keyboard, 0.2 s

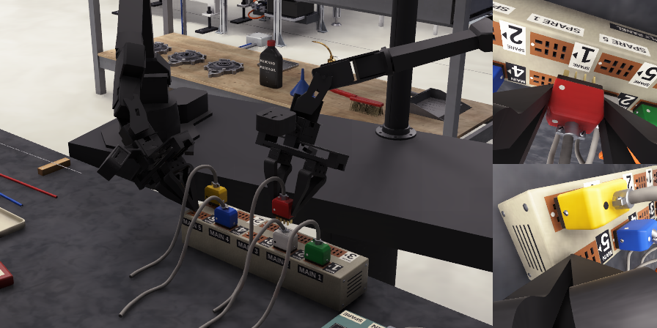R -94 608 1223, 55 70 -45, 54 -71 -45, 0. L 56 568 1141, -29 90 -33, 77 1 -64, 33. Camera 678, 0 40 92, 100 1 0

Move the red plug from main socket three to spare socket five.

L> d18 f2 s8 k1 x10
